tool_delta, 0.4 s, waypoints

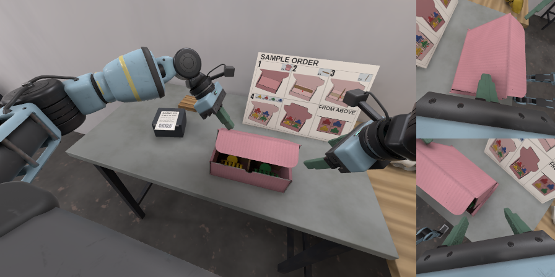R 278 316 257, -9 86 50, 81 -23 54, 80. L 65 338 387, 59 77 -23, -31 -4 -95, 0. Base. Head 19 46. Camera 1339, 0 72 70, 100 0 0

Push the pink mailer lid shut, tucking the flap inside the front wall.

R574470506534467450500 L491509511500499501501 B500500500
